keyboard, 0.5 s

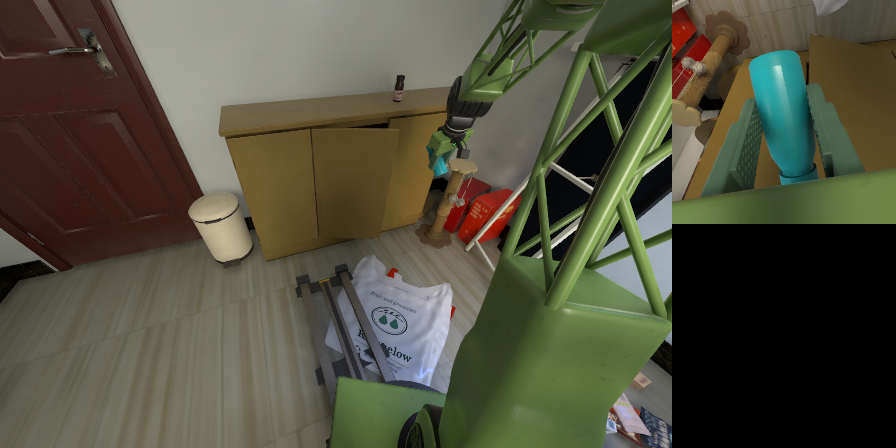R 348 367 708, 5 94 33, -92 18 -36, 38. Base. Head 8 42. Camera 1096, 0 67 74, 100 0 0

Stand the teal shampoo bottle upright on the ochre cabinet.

> a37 r92 w107 i13 e1 j8 x12
